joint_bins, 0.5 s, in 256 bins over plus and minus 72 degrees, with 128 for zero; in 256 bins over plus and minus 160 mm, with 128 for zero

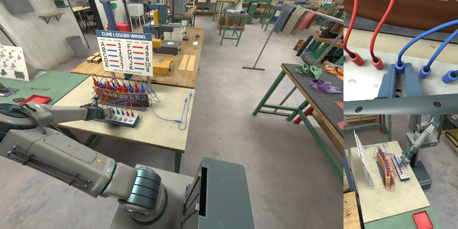R joints -3 50 -48 110 -20 -1 72, 506 -419 61, 19 -69 -69, -96 -27 1, 12. Torso joints 528. Base. Head -77 47. Camera -58 72 679, 15 -66 -73, -97 -22 0

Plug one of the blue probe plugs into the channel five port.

127 129 127 128 128 128 128 64 128 128 128 128 128 128
